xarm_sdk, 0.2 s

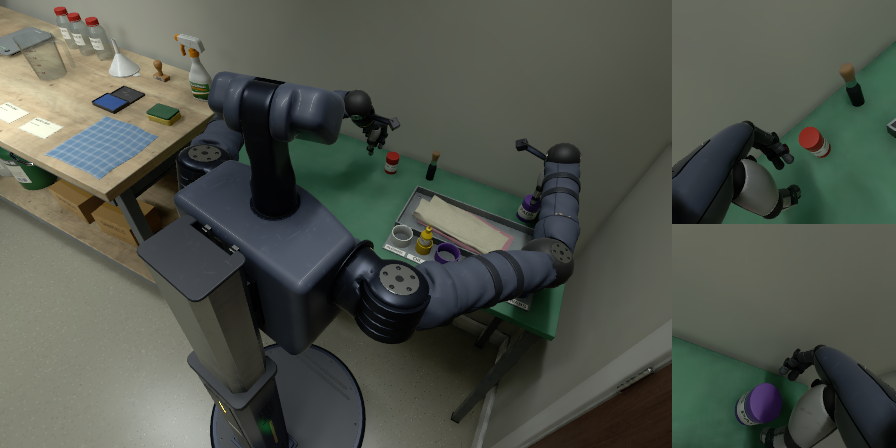R 756 -313 97, 0 0 -100, 100 -9 0, 68, tips 15 5 124, 24 88 125, 7 88 125, -10 40 66, -21 39 59. L 599 150 113, 0 0 -100, -100 -9 0, 26, tips 15 -26 124, 23 -67 126, 6 -67 125, -10 -40 66, -21 -39 59. Base. Camera -247 -343 867, 53 39 -75, 62 -78 3
right.set_servo_cartesian([755.8, -313.3, 97.0, -179.9, -0.1, 85.0])
right.set_gripper_position(601)
right.move_thumb(14.7, 5.5, 124.2)
right.move_index(23.9, 88.4, 125.1)
right.move_middle(6.6, 88.5, 124.9)
right.move_ring(-9.7, 40.1, 66.2)
right.move_little(-21.1, 38.7, 59.2)
left.set_servo_cartesian([599.0, 150.3, 112.6, -180.0, 0.2, -85.0])
left.set_gripper_position(230)
left.move_thumb(15.2, -26.1, 124.5)
left.move_index(23.5, -66.8, 125.9)
left.move_middle(6.1, -67.4, 125.5)
left.move_ring(-9.6, -39.9, 65.7)
left.move_little(-21.1, -39.0, 59.4)
base.move(0.0, 0.0, 0.0)

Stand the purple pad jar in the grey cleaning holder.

right.set_servo_cartesian([756.6, -310.9, 88.3, -180.0, 0.1, 85.1])
right.set_gripper_position(604)
right.move_thumb(14.7, 5.3, 124.2)
right.move_index(23.8, 88.2, 125.1)
right.move_middle(6.5, 88.7, 124.9)
right.move_ring(-9.8, 40.1, 66.2)
right.move_little(-20.8, 38.6, 59.1)
left.set_servo_cartesian([599.1, 150.4, 112.5, -180.0, 0.2, -85.0])
left.set_gripper_position(227)
left.move_thumb(15.0, -26.8, 124.7)
left.move_index(23.6, -66.7, 125.8)
left.move_middle(6.1, -67.5, 125.5)
left.move_ring(-9.7, -39.9, 65.8)
left.move_little(-20.8, -39.3, 59.3)
base.move(-0.1, 0.0, 0.0)
